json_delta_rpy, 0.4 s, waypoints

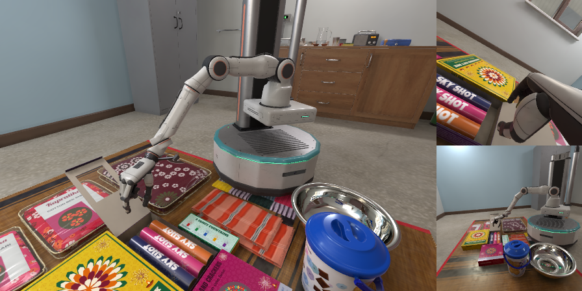R 290 -745 140, 28 -15 -95, 59 -75 30, 35, tips 22 27 177, 22 105 178, 9 62 105, -14 57 94, -30 56 85. Camera 987 -626 709, -86 28 -42, 30 95 2

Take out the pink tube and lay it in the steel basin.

{"arm": {"position": {"x": 36.8, "y": -9.6, "z": -15.1}, "rotation": {"roll": 2.6, "pitch": 3.3, "yaw": 0.2}, "grip": 0.25, "thumb": {"thumb_x": -0.1, "thumb_y": 0.4, "thumb_z": 0.6}, "index": {"index_x": -0.1, "index_y": -0.4, "index_z": 0.0}, "middle": {"middle_x": -0.1, "middle_y": 0.1, "middle_z": 0.7}, "ring": {"ring_x": -0.4, "ring_y": -0.4, "ring_z": 0.1}, "little": {"little_x": 0.9, "little_y": -0.5, "little_z": 0.0}}}
